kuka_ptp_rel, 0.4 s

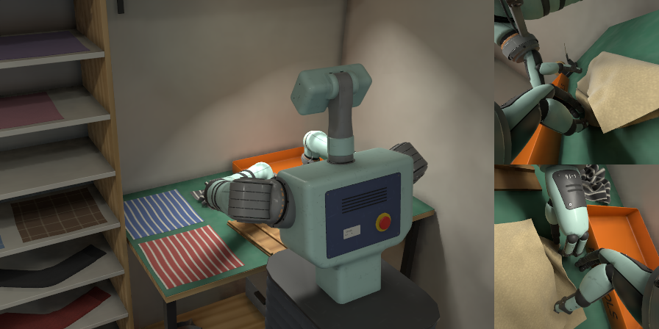R joints 46 41 -23 90 88 -115 41, 532 -254 35, -37 -20 -91, 80 43 -42, 69, tips 13 -1 105, 18 81 106, 3 80 105. L joints 76 8 -69 54 103 -37 -26, 535 -184 16, 5 -25 -97, -20 95 -26, 12, tips 13 -27 104, 18 -52 105, 4 -51 106. Torso joints 197. Base. Camera -899 811 1013, 78 -44 -44, -48 -87 2

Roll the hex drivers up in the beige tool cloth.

R: PTP_REL {A1 -2.35, A2 1.31, A3 0.82, A4 3.00, A5 -0.71, A6 0.46, A7 5.87}
R: GRIP(69.6)
L: GRIP(11.9)
